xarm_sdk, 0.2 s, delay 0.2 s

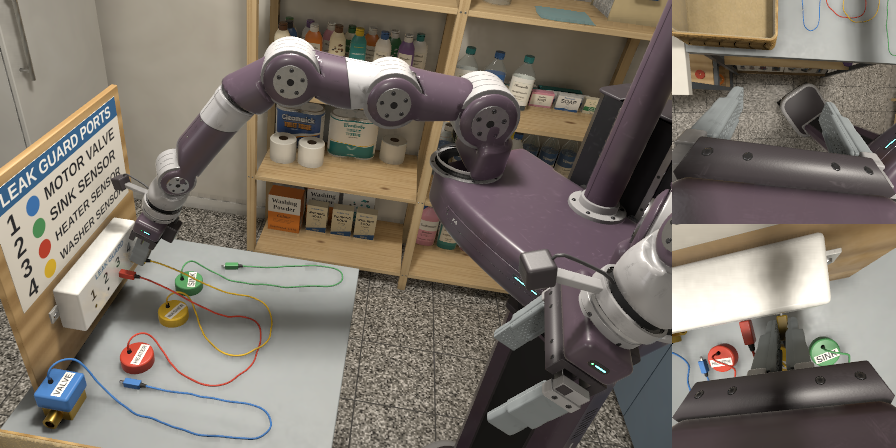R 591 -456 129, 32 -24 -92, -59 -81 1, 12. L 341 216 412, 27 -34 -90, -70 -72 6, 94. Base. Camera 696 426 832, -43 -69 -58, -88 47 10
right.set_servo_cartesian([591.5, -456.3, 128.9, 179.6, -23.5, -35.9])
right.set_gripper_position(107)
left.set_servo_cartesian([341.3, 216.4, 411.8, 176.0, -25.6, -42.5])
left.set_gripper_position(850)
base.move(0.0, 0.0, 0.0)

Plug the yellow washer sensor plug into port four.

right.set_servo_cartesian([598.8, -460.4, 130.1, 179.9, -24.8, -35.8])
right.set_gripper_position(0)
left.set_servo_cartesian([343.1, 215.4, 411.5, 176.0, -25.5, -42.5])
